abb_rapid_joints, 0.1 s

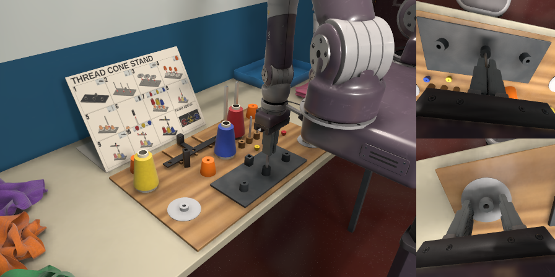R joints 7 40 63 86 1 -8 -8, 304 -219 28, -1 0 -100, -1 100 0, 46. L joints -32 38 37 110 2 -5 30, 290 46 107, 0 1 -100, 0 100 1, 6. Torso joints 849. Base. Camera -178 746 656, 61 -59 -53, -70 -71 0
T_ROB_R: MoveAbsJ [6.9,40.2,62.5,85.6,0.7,-8.1,-8.4], vmax, fine, tool0;
T_ROB_R: g_MoveTo 46.0;
T_ROB_L: MoveAbsJ [-32.0,38.1,37.4,109.7,1.9,-5.0,30.1], vmax, fine, tool0;
T_ROB_L: g_MoveTo 6.3;
Set_torso [849.1];
Set_base [0.0,0.0,0.0];

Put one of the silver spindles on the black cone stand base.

T_ROB_L: MoveAbsJ [-32.0,38.1,37.3,109.7,2.1,-4.8,29.9], vmax, fine, tool0;
T_ROB_L: g_MoveTo 28.3;
Set_base [-0.2,-0.1,0.0];
